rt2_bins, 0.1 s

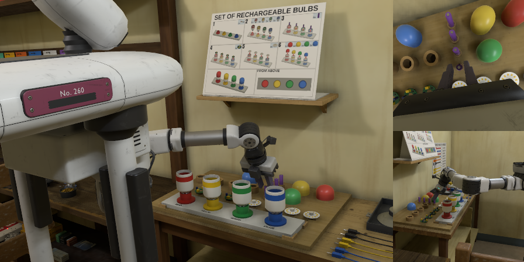R 824 -57 871, 46 0 -89, -1 -100 0, 26. Base. Camera -325 -634 1378, 78 58 -23, 58 -81 -6

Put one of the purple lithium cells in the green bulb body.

0 128 128 128 128 128 128 230 128 128 128
